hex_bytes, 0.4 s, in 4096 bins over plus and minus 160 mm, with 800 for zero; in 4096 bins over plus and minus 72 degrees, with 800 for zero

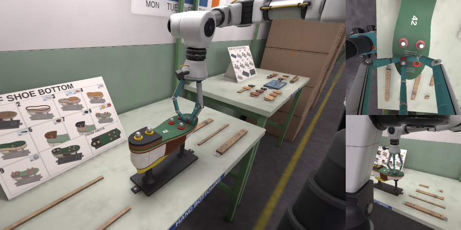R 73 293 556, 0 100 0, -40 0 92, 21, tips 0 -17 200, 15 9 200, -15 9 200. Base. Camera 482, 2 45 89, 100 -5 0

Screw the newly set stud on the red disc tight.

8047F88008018042D5E17800800800800800800800800800800800800
